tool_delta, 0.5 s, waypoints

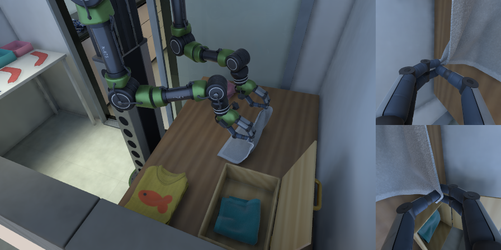R 186 661 599, 70 60 -39, 52 -80 -29, 0, tips 0 -5 141, 12 7 144, -12 8 144. L 287 660 783, 70 60 -39, -52 80 29, 0, tips 0 3 141, 12 -5 145, -12 -5 145. Base. Camera 813, -5 69 72, 100 7 0

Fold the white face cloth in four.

R500492522502500500500t500514492i500487494m500487494 L500507522497500500500t500485492i500514493m500515493 B500500500
